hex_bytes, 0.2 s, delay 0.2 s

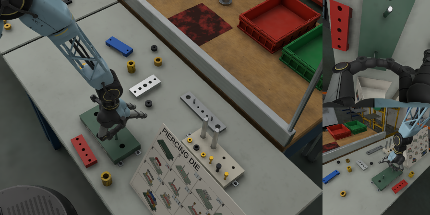R -167 1191 763, 0 100 0, 68 0 73, 0, tips 0 -10 151, 30 124 157, 0 7 153, -30 124 157. Base. Camera 2118, 0 80 59, 100 0 0

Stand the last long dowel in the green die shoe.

80180277C800800800FFF80083B7D78007E48168007B07C18007E4816800800800
